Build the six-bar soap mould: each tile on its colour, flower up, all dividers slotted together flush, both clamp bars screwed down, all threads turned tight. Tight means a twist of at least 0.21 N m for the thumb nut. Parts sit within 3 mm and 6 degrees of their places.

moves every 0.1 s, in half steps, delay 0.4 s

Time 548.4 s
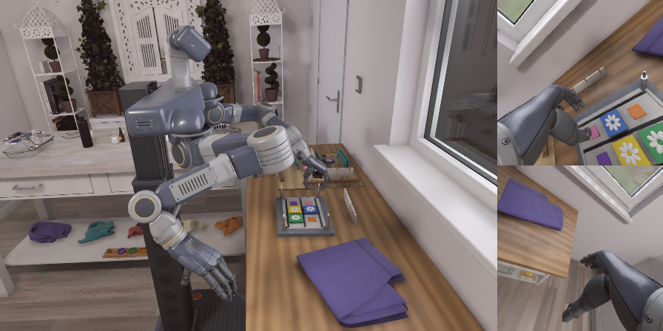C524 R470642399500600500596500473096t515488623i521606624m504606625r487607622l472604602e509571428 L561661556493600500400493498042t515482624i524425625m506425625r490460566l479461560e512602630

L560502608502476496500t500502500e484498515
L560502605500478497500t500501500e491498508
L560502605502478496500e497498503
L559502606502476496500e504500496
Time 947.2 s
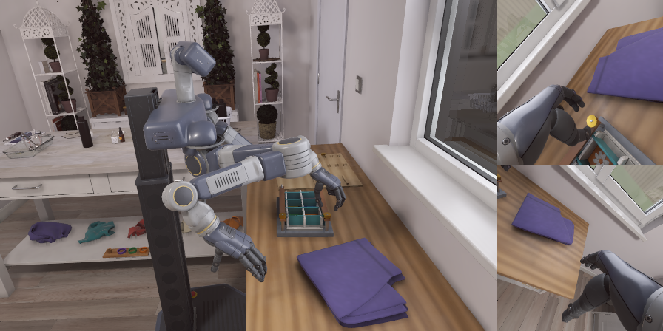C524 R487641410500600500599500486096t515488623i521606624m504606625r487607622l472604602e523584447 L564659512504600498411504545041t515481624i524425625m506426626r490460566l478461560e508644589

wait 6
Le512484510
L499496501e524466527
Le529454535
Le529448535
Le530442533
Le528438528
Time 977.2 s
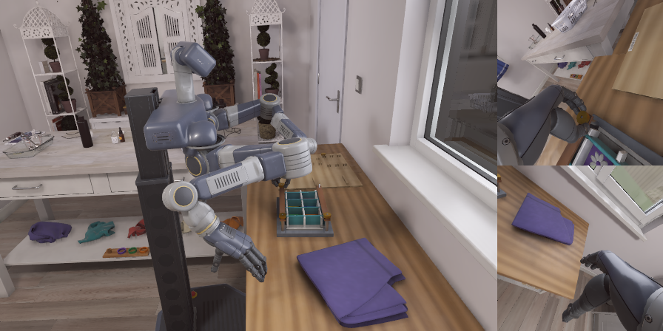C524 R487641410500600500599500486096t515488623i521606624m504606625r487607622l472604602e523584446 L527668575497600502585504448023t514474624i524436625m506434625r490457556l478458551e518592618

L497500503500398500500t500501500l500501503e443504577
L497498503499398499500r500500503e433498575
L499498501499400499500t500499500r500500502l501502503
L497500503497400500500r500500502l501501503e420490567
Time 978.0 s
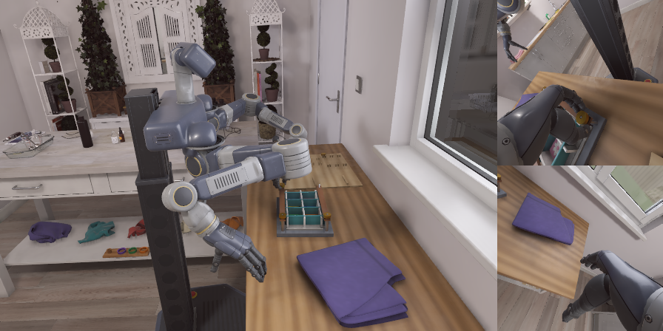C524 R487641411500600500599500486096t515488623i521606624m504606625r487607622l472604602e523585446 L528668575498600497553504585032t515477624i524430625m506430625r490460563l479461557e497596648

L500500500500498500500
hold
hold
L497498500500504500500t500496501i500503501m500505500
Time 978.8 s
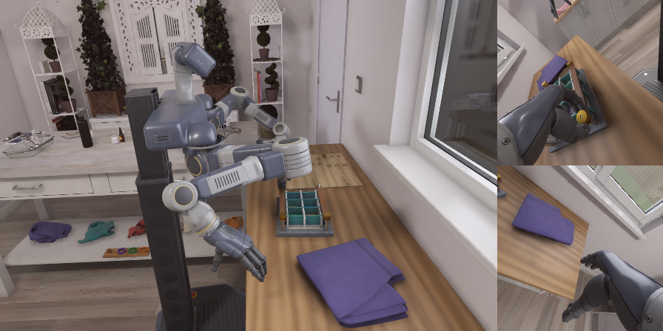C524 R487641411500600500599500486096t515488623i521606624m504606625r487607622l472604602e523584447 L527668576500600496501504600031t515476624i524430625m506430625r490460566l479461559e483589657

L499500499500568500500t502476492i498511497m500511496r500500497l501499498e557520464
L497500500500584500500t503466485i497517494m500516492
L497498500501598501500t502467486i498516494m500515493r500500497l501499497e580512433
L496498498501604501500r500500497
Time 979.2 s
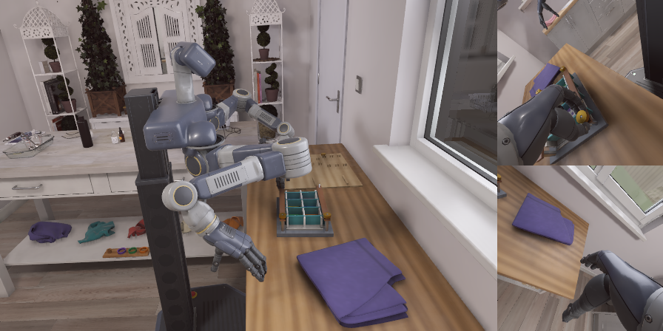C524 R487641411500600500599500486096t515488623i521606624m504606625r487607622l472604602e523584447 L528668576500600496521504598023t516472625i524435626m506435626r490460566l479461559e486592656

L494498500503604500500t502470488m499514494l500500498e573500417
L494498500501604499500t502471488i497514495m499513494r500500497l500500498e562492419
L494498500501604499500t502473490i498512496m499511495l500500498e552488420
L496498501501604501500t502476491i498511497m499510496r500499497l500499498
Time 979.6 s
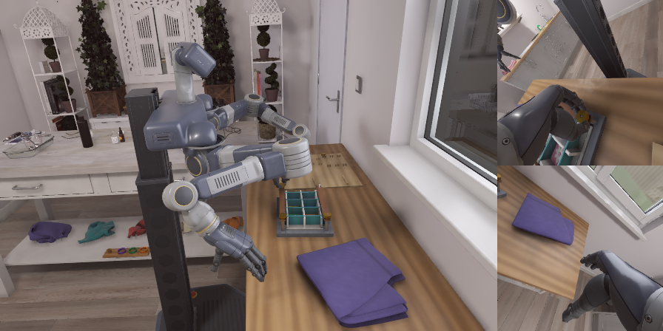C524 R487641411500600500599500486096t515488623i521606624m504606625r487607622l472604602e523584447 L528668576497600497578504563019t516470624i524436625m507436625r490460563l479460557e500596646

L496498501503606500500t502477492i499510497m499509497l500499498e533486432
L494498503503606500500t501479493m500508497r500499498l500499498e526478439
L494498503503598500500t500480493i498510497m500508497r500499498l500499498
L496498504501560499500t500481494i498509497m500507497e508486473
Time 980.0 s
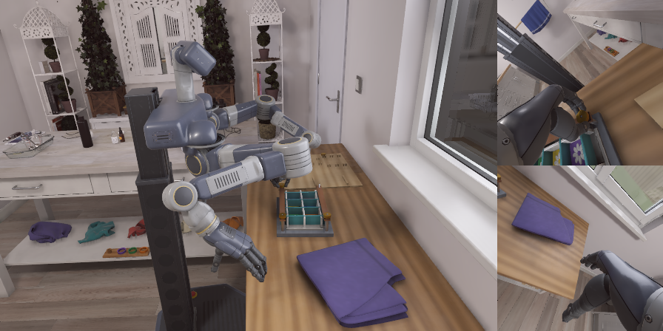C524 R487641410500600500599500486096t515488623i521606624m504606625r487607622l472604602e523584446 L528668575497600500599503489019t516470624i524436625m506437625r490460560l479460554e514595629

L496498504500520500500r499499499
Lr499499499
Lt500479493
L496498504501498499500t500484495i499507498m500506498
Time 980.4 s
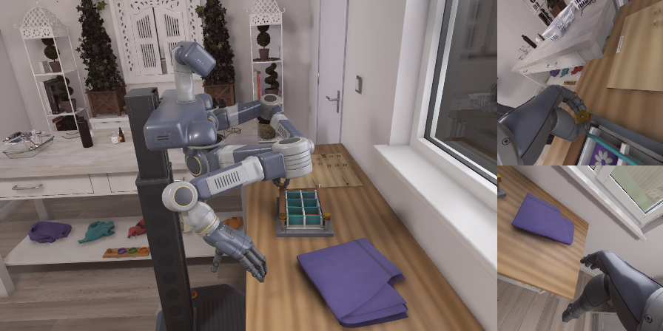C524 R487641410500600500599500486096t515488623i521606624m504606625r487607622l472604602e523584446 L528668575497600503566504425019t516470624i524436625m506437625r490458557l478459552e519592617

L496498504501488499500t500494498i500502499m500502499
L496498504501472499500t500501500i500499500m500499500
L497498506499440499500t500502500i500498500m500498500e493512522
L497498506499412499500t500502500i500496500m500496500
L498500504499400499500t501503500i500495500m500495500e478516553
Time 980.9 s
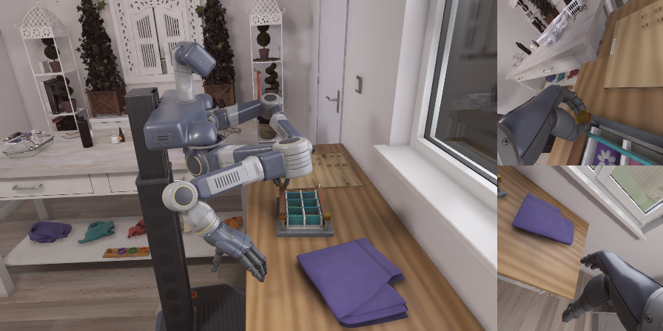C524 R487641410500600500599500486096t515488623i521606624m504606625r487607622l472604602e523584446 L528668575497600504565505424020t516471624i524436625m506437625r490457556l478458551e519591616

L498500504499398499500t500503500m500495500r500500503l501502502
L498500504499396499500r500501504l501503503e460510572
L497500503499398499500t499501500r500502507l501502506
Re500498503 L499500501500398500500r500501504l500500504e443504574
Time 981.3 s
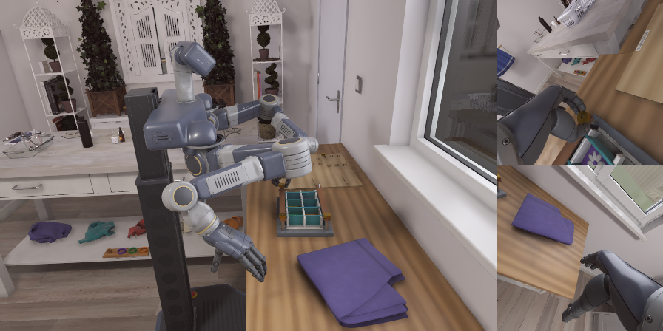C524 R487641410500600500599500486096t515488623i521606624m504606625r487607622l472604602e523584446 L527668576496600502590504456025t515475625i524434625m506435625r490457556l478458551e517594621

L499500501499398501500r500499504l500500503
L497498503499400499500r500500502l500500502e426492573
Re501502501 L497498503499400499500r500500502
L497500503499398499500t500499500l500500502e419474557
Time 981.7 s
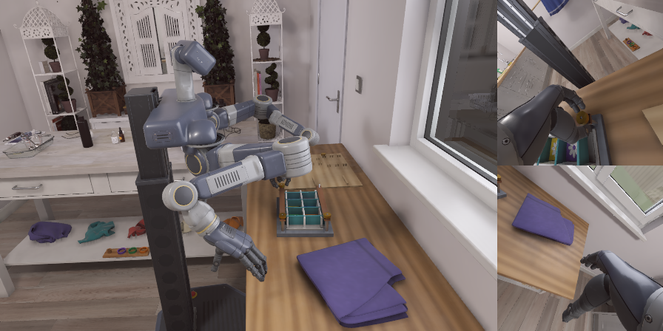C524 R487641410500600500599500486096t515488623i521606624m504606625r487607622l472604602e523583446 L528668576497600499595503532032t516477625i524430625m506430625r490459560l479461555e509596636

L496498501499406499500r500501501
L496498501499442499500r500501501
L497500500
L500500500500498500500r500500501l501500500
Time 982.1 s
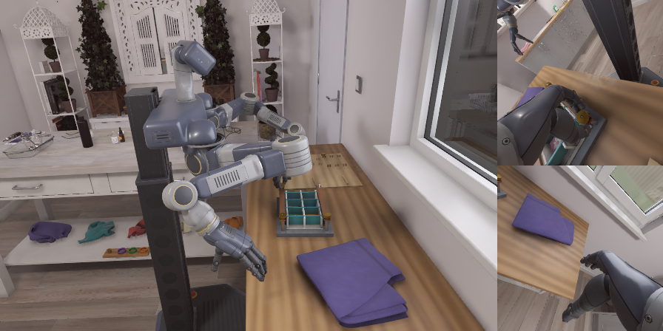C524 R487641411500600500599500486096t515488623i521606624m504606625r487607622l472604602e523583446 L528668576498600497545504589032t515477625i524430625m506430625r490459564l478461558e493595652

hold
Lt500495500i500503500m500504500
L497498500500504500500t500494500i500504500
L499500501500510500500m500504500
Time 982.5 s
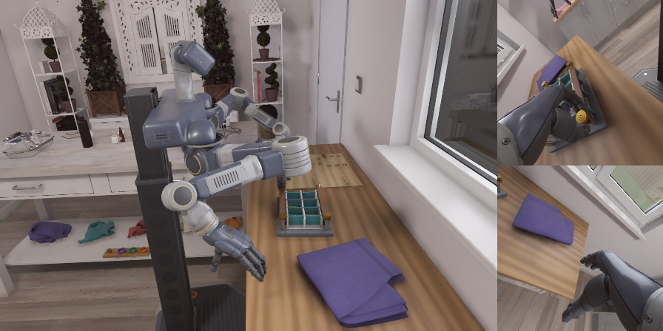C524 R487641411500600500599500486096t515488623i521606624m504606625r487607622l472604602e523583446 L527668576500600496501504600032t515477625i524430625m506430625r490460565l478461559e483590658

L500500500500522500500i500504500m500505500e517510492
L501500499500534500500t500500499i500504500
L499500499500550500500t500493498i499502499m500502499e541520476
L499500501500568500500t502479494i498508498m500506497r500500497l500500498
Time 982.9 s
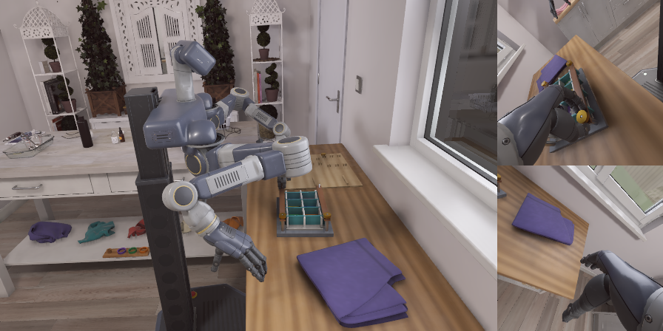C524 R487641411500600500599500486096t515488623i521606624m504606625r487607622l472604602e523583446 L528668576500600496502504600026t515473625i524432625m506433625r490460566l479461560e483591657

L499500501500586500500t503468487i498514495m499511494e569518448
L497500500500598500500t503467486i498516495m499513494r500500497l501500497
L496498498503602500500t503467486i498518494m500514494r500500497e579504423
L496498498503604500500t503468486l501499497e573494417
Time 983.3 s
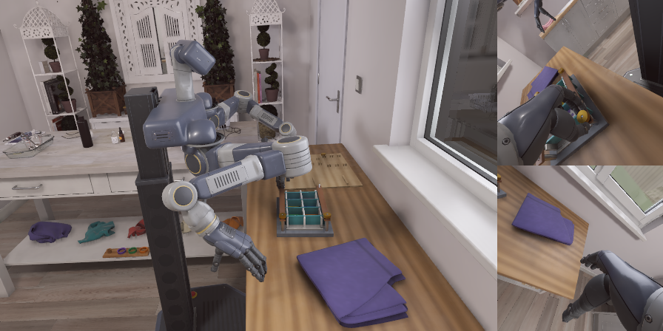C524 R487641411500600500599500486096t515488623i521606624m504606625r487607622l472604602e523583446 L528668576499600496534504594021t515471624i524434625m506436625r490460566l479461559e492596653

L494500500500604500500t503469486r500500497e560494421
L496498501500604500500t503471488i497516495m499513495r500500497l500500498
L494498503501604499500t502473489i497514495m499511495l500500498e540488428
L494500503501604499500t502475491i497513496m499510496r500499497l500500498e533482432
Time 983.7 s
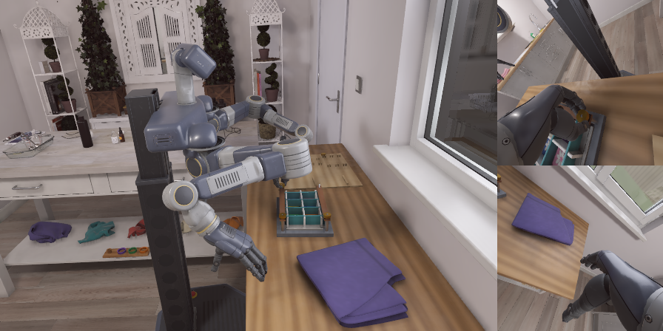C524 R487641411500600500599500486096t515488623i521606624m504606625r487607622l472604602e523584447 L528668575497600498588504547018t516468624i524434625m506436624r490460562l479461556e508597637

L496498504503604500500t502477491i498512496m500509496l500499498e524480443
L496498504503598500500t502478492m500508497e516480455
L497498503500560500500t502479492i498511496r500499499l500499499
L498498504500520500500m501507497l500499499
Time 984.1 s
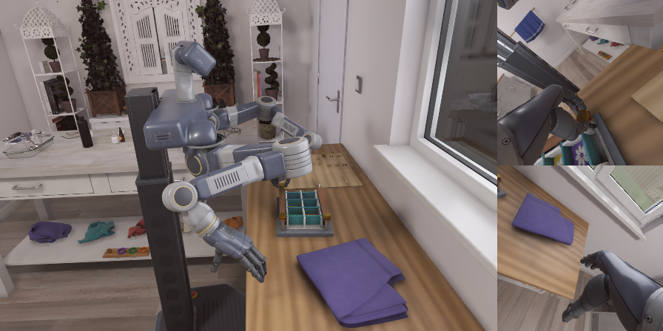C524 R487641410500600500599500486096t515488623i521606624m504606625r487607622l472604602e523584446 L528668575496600500598504479018t515469624i524435625m505437624r490460559l479460554e516595625

Lt501482494i498510497m501506498r500499499
Lr499499499
Lt501484495i499508498m500506498
L497498506500488497500t500494499i500503499m500502499r500500501
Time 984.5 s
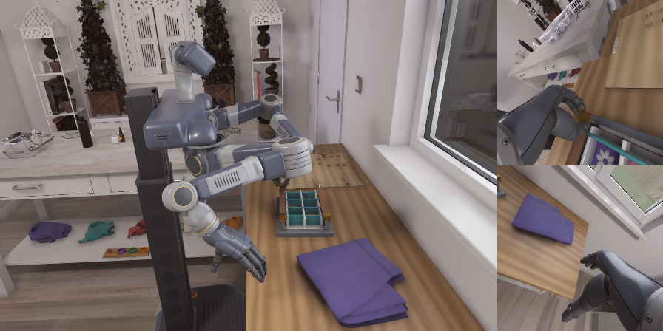C524 R487641410500600500599500486096t515488623i521606624m504606625r487607622l472604602e523584446 L528668575497600503565504424018t516469624i524435625m505437624r490459557l478459552e519592616

L498498507500472497500t500501500i500499500m500499500r501501501
L498498507500438500500t501502500i500498500m500498500e492510524
L497500506500404500500t502502500i500496500m500497500
L498500504499390499500t502502500i500495500m500496500e475516558
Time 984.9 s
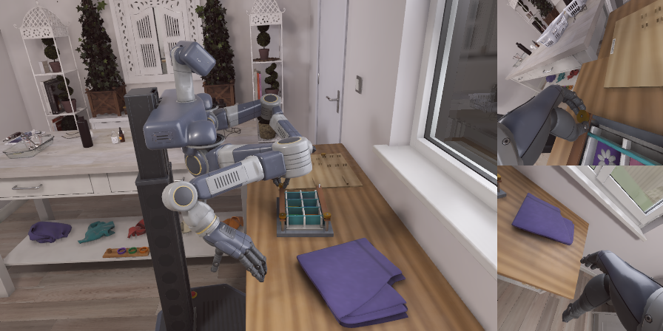C524 R487641410500600500599500486096t515488623i521606624m504606625r487607622l472604602e523584447 L528668575497600503564505424019t515470624i523434625m506436625r490458556l478458551e519592616

L498500504499388499500i500499500
L498498504499388499500t500502499l500500501e455510576
L497498503499388499500t500502500i500501500m500498500r499501504l500501501
L497498503499390499500i500499500l501502505e434502582
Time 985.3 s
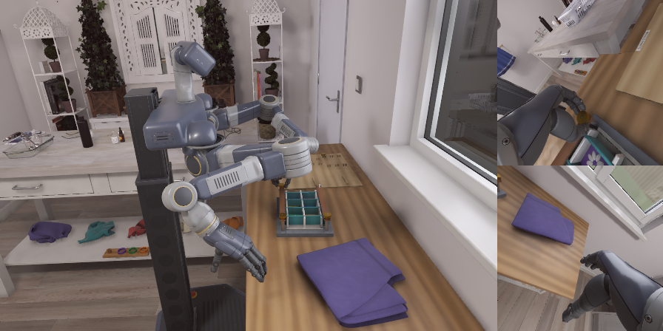C524 R487641410500600500599500486096t515488623i521606624m504606625r487607622l472604602e523584447 L528668576496600502594504467026t515474625i523432625m506434625r491459557l478458551e516595625

L499498501497390500500l500501503
L499500501497390500500r500499504e416490574
L497500503499390499500l500500502
L497498503499390499500r500499503e414466554
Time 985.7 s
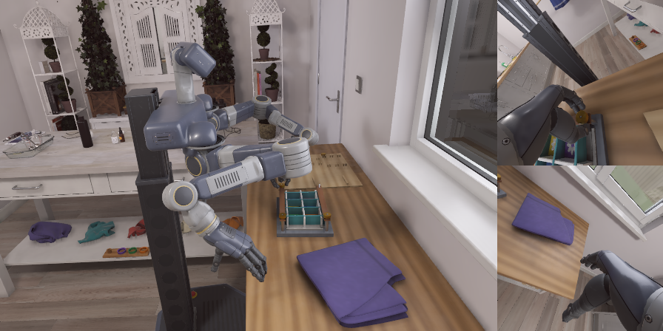C524 R487641410500600500599500486096t515488623i521606624m504606625r487607622l472604602e523584447 L528668576497600499587503549030t515476624i523431625m506431625r490459559l478459552e504597642

L497496500499398499500r500500502
L497498500499438499500l500500502e464458514
L497500500499478499500r500501501
Lr500501501
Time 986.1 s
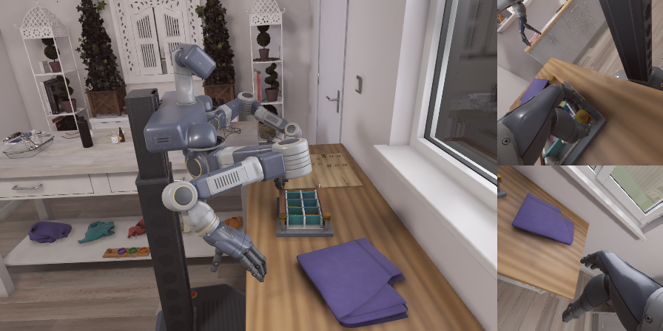C524 R487641411500600500599500486096t515488623i521606624m504606625r487607622l472604602e523585447 L528669576499600497532503595031t515477625i523430625m506430625r490459563l478460555e490595654

Ll501500501
L499500501499502499500
hold
L497498500500502500500t500494500i500504500m500504500l500501501
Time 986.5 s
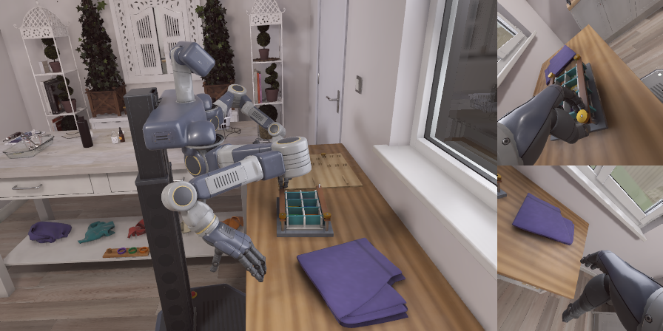C524 R487641410500600500599500486096t515488623i521606624m504606625r487607622l472604602e523584447 L528668576501600496483504598032t515477625i523430625m506430625r490459565l478460558e480587658

L499500499500506500500
L499500499500514500500m500504500
L496500498500526500500t500496499i500504500m500504500e516520494
L497500500500542500500t500500499m500504500
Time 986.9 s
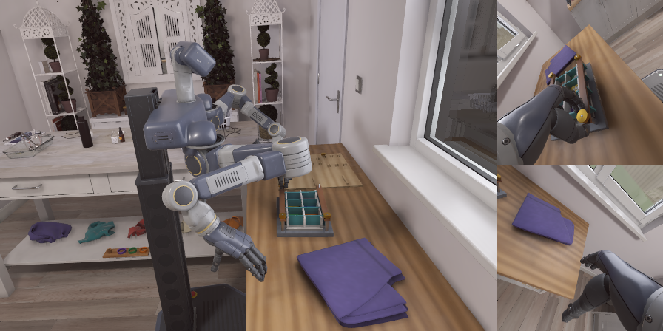C524 R487641411500600500599500486096t515488623i521606624m504606625r487607622l472604602e523584447 L528668576502600495483505599032t515477625i523430625m506430625r490460566l479460559e480587658

L499500499500560500500t500499499i500499500m500499500e543534479
L497500500501578501500t501486496i499505498m500504498r500500499l501499499
L497500500501592501500t502473491i498511496m500510495r500500497l501500497e576522450
L499498499500598500500t503466486i498516495m500516493
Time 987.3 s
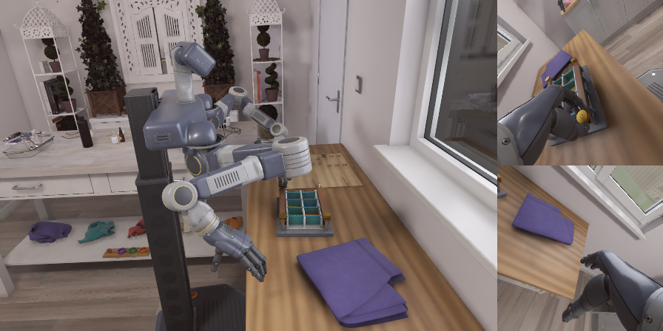C524 R487641411500600500599500486096t515488623i521606624m504606625r487607622l472604602e523584447 L528668576501600496499504600022t515472624i524434625m506435625r490460566l478461560e483592657

Re500500500 L499498499501602499500r500500497l501500497e580506427
L496498498501602499500m499516493r500500497l501500497
L496498498501602499500e565494422
L496498498501602501500r500500497l500500498
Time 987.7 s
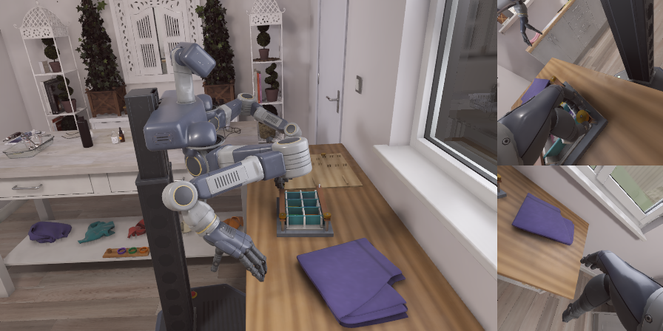C524 R487641411500600500599500486096t515488623i521606624m504606625r487607622l472604602e523584447 L528668576498600496549504587020t516470624i523435625m506435625r490460565l479461558e494596651

L494498500503602500500t501470488i498513496m500514494r500500497l500500498e548484422
L494498500501602499500t501472489i498512496m500513494
L496498501501604499500t500473490m500512495r500499498l500499498e527482440
L496498501501604499500t500475490i498510496m500511495e521472446
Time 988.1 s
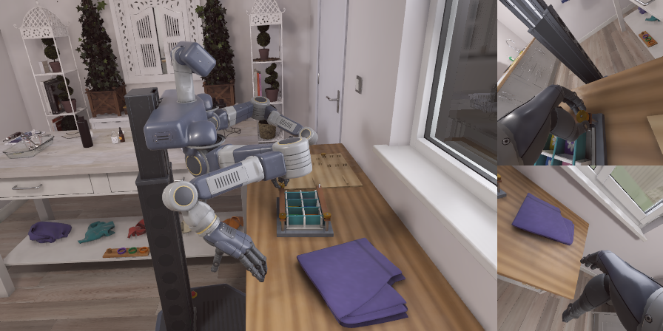C524 R487641411500600500599500486096t515488623i521606624m504606625r487607622l472604602e523584446 L528668576497600498596504528018t516469624i524436625m506436625r490460561l479461555e509597635

L496498501501602499500t500476491e515452446
L496498501500578500500t499477492i499509497m501510496r499499499l500499499
L497498503500538500500t499476491i499510497m501511495e502480485
Lt499474490i499512497m500512495l500499499
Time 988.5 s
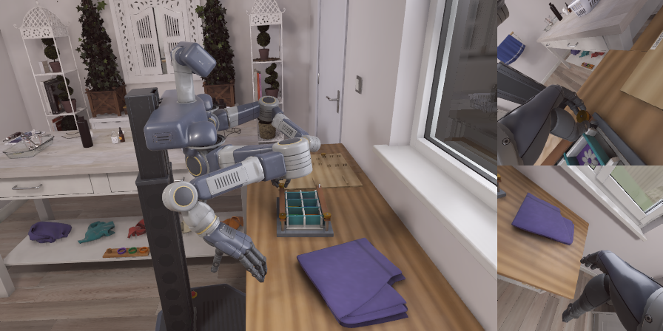C524 R487641410500600500599500486096t515488623i521606624m504606625r487607622l472604602e523584446 L528668575497600501588504452018t517469624i524436625m505436625r490460558l479461553e518594621

Lt499477492i498510497m500511495r500499499
L497498503501500499500t499483494i498507498m500509496
Lt500480494i498508498m500510496r500498499l500499500
L496498504500494500500t500490497i499504499m500505498r500499500
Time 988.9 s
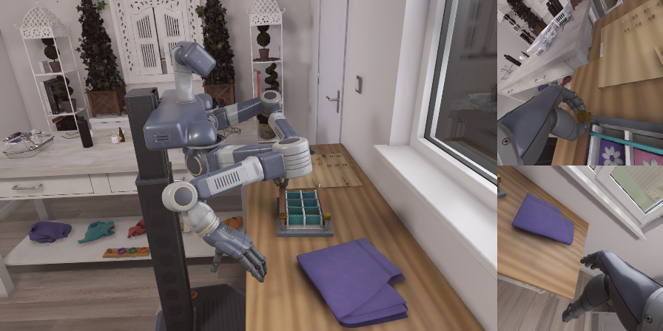C524 R487641410500600500599500486096t515488623i521606624m504606625r487607622l472604602e523584446 L528668575498600503549504413019t516469624i524436625m506435625r490459557l478459551e520587613

L496498504500482500500t500499500i501500500m499500500r500501500l500501500
L496498504500458500500t500501500i501499500m500499500l500501500
L496498504500424500500t500502500i500497500m500497500e493514525
L498498504500404500500t501502499i500496500m500496500
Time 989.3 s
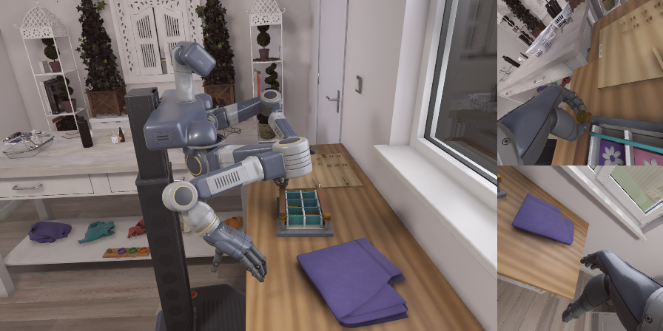C524 R487641410500600500599500486096t515488623i521606624m504606625r487607622l472604602e523584446 L528668575498600504549504413019t515470624i524436625m507435625r490458556l478458551e520587613

L500500503499398499500t501503499i500496500m500496500r500501502l501500501e484518547
L498500504499398499500t501503499i500497500r500501504l501501503
L498500504499398499500t500502500r500501507l501502504e467508565
L499500501499398499500l501501506
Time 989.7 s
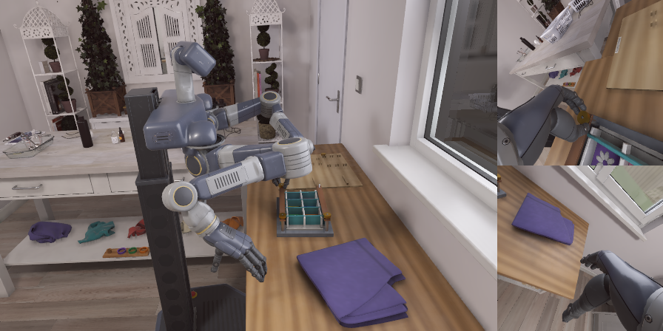C524 R487641410500600500599500486096t515488623i521606624m504606625r487607622l472604602e523584446 L527668575497600503575504434024t514474625i524435625m506434625r490459556l478459551e519589616

L499498501500398500500r500500504e448502574
L497498503497398500500r500499503l500501503
L497498503499398499500r500500502l500500502e430492575
L497498503499398499500r500500502l500500502
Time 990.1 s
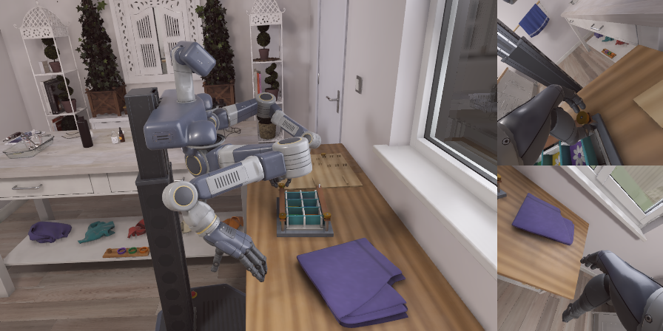C524 R487641411500600500599500486096t515488623i521606624m504606625r487607622l472604602e523584446 L528668576496600500600504505031t515477624i524431625m506430625r490460560l478460554e513592629

L497500503499400499500e424478559
L497500500499422499500
L497498500499462499500
hold
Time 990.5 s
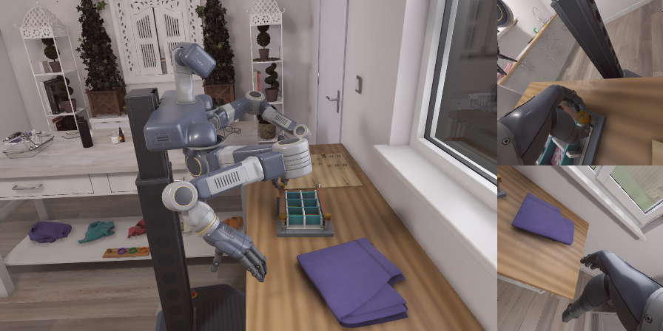C524 R487641410500600500599500486096t515488623i521606624m504606625r487607622l472604602e523584447 L528668576498600497567503574032t515477624i524430625m506430625r490460565l479461558e500592646

hold
L499500501500502500500
hold
hold
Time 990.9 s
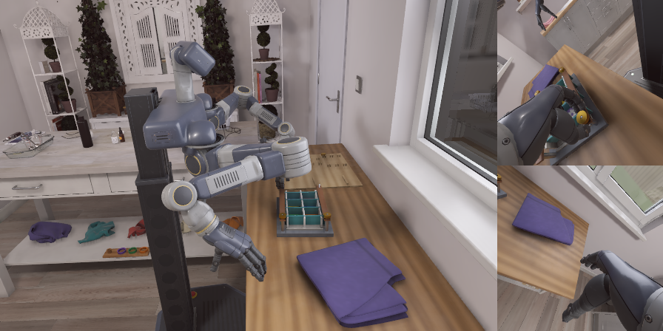C524 R487641411500600500599500486096t515488623i521606624m504606625r487607622l472604602e523584446 L527668576500600496518504598032t515477624i524430625m506430625r490460566l479461560e488588655

L497500500500504500500t500496500i499504500m500504500
L500502500500510500500
L500502500500522500500t500496500i500504500m500504500e519506488
L497500500499534501500t500497500i500504500m500504500
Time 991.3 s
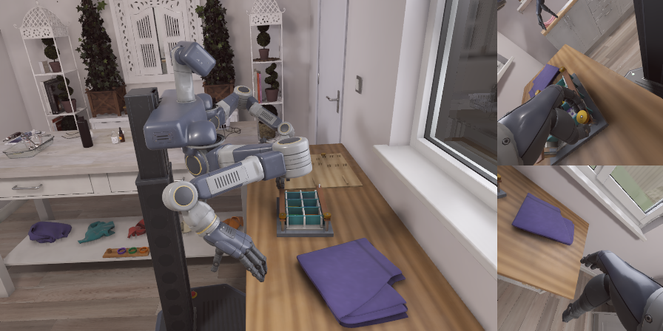C524 R487641411500600500599500486096t515488623i521606624m504606625r487607622l472604602e523584447 L528668576500600496518504598032t515477624i524430625m506430625r490460566l479461560e488588655

L499498501500550500500t500497500i500504500m500504500
L500500500500566500500t500501500i500499500m500499500e556516460
L497500500500582500500t501488497i499505499m500505498r500500498l500500499
L497500500500590500500t501475491i498511496m500511495r500500497l500500497e570508431
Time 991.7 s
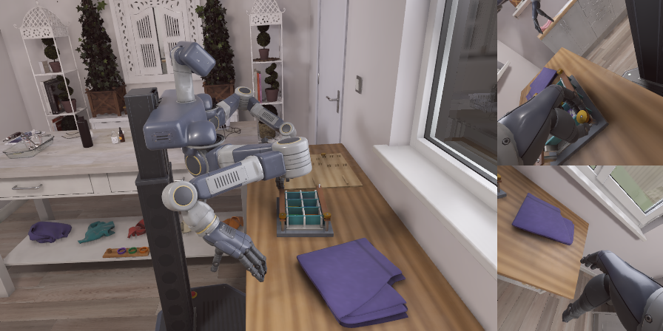C524 R487641411500600500599500486096t515488623i521606624m504606625r487607622l472604602e523584447 L528668576499600496527504596025t515473624i523434625m506434625r490460566l479461560e490589653

L499500499500594500500t503467486i498516494m499515493l501500497
L499498499501594499500r500500497e559502425
L496498498501594499500t502468487i498517494m499515494r500500497l501499498
L494498500501596499500l501500498e542492430
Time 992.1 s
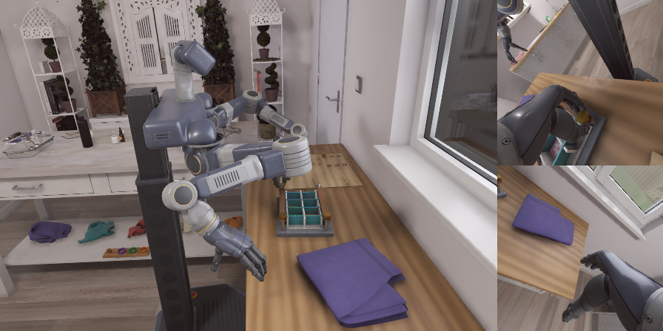C524 R487641411500600500599500486096t515488623i521606624m504606625r487607622l472604602e523584446 L528668576497600496575505566021t516472624i523436625m506436625r490460565l479461559e504593642

L494498500500596500500t501469487r500500497l500500498e536486429
L496498501500596500500t501470488i497515495m500512495l500500498
L496498501501594499500t500472489i497513495m500511495r500500497l500500498e519486450
L496498501501588499500t500474491i497513496m501510496r500499497l500499498e513478458
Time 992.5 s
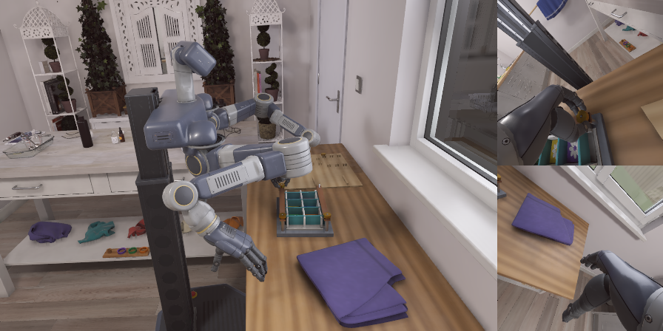C524 R487641410500600500599500486096t515488623i521606624m504606625r487607622l472604602e523584446 L528669576496600499599504509018t517470623i524436625m505437624r490460562l479461556e513594630

L496498501500556500500t499476491i498512496m501509496l500499498
Lt499476492
Lt499477492i499512496r499499499l500499499
Lt499478492i498511496m500509496
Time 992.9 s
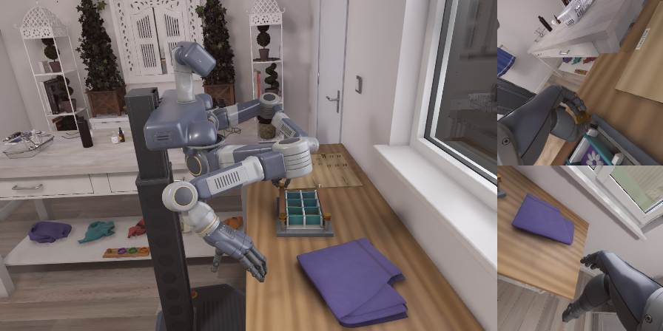C524 R487641410500600500599500486096t515488623i521606624m504606625r487607622l472604602e523584446 L528668575497600502575504434019t517471624i524437625m505438625r490460559l479460553e519589616

L496498501501498499500t499483495i499508498m500507498
L496498501501488499500t500494499i499503499m500502499r501500500
L497498503500472500500t500501500i500499500m500499500l500501500
L497498503499438499500t500502500i500498500m500498500e492512527
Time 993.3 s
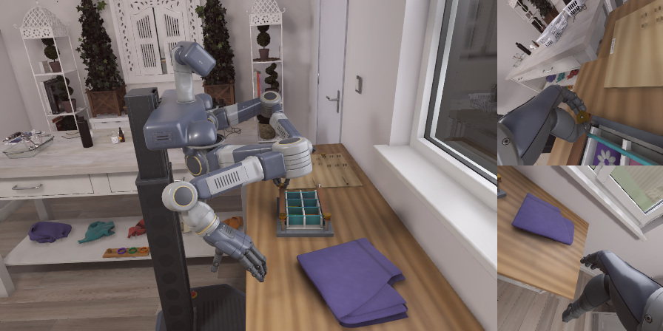C524 R487641410500600500599500486096t515488623i521606624m504606625r487607622l472604602e523584446 L528668575497600503564504423019t516471624i524437625m506437625r490459557l479459552e519589615

L497500503499404499500t501502500i500496500m500497500e484512545
L498500504499388499500t501503500i500495500m500496500
L498500504500386500500t500503500m500495500r499500503l500500502e464516573
L497500503499388501500i500497500r499501504l501501505e457506574
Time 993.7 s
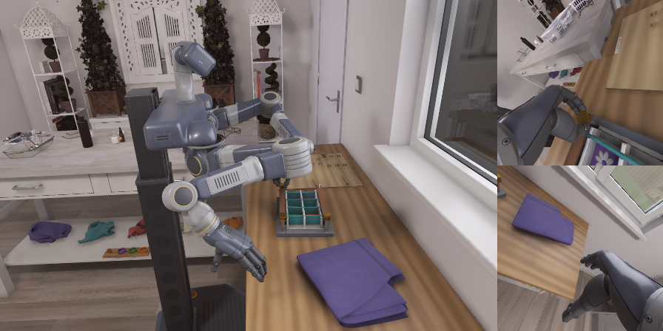C524 R487641410500600500599500486096t515488623i521606624m504606625r487607622l472604602e523584446 L528668575497600503571505430022t516473624i524436625m507436625r491459557l478459551e519590616

L499498501499388499500t499501500r499501507
L499498501499388499500e429504589
L497500503499388499500r500500504l500500502e420494584
L497500503499386499500l500500502e414478572
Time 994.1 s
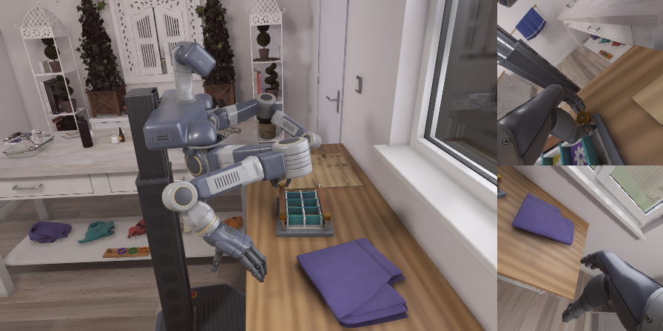C524 R487641411500600500599500486096t515488623i521606624m504606625r487607622l472604602e523584446 L528668576496600500599504513031t516477624i524431625m507431625r490459558l478460552e511593633

L496498501499394499500r500500502
L496498501499436499500l500500502
L497498500499478499500
hold
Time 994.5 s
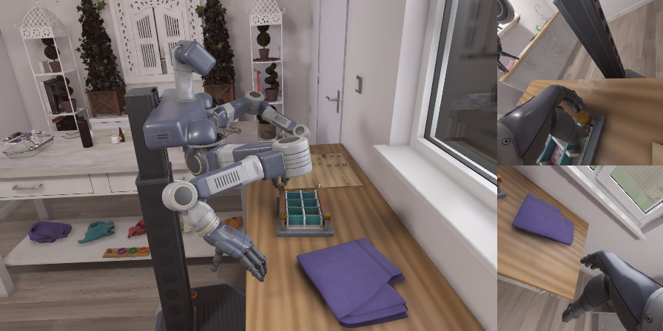C524 R487641411500600500599500486096t515488623i521606624m504606625r487607622l472604602e523584446 L528669576498600497555503584032t515477624i524430625m507430625r490460564l479461557e494591650

hold
hold
hold
L497500503500506500500t500495500i500504500m500505500
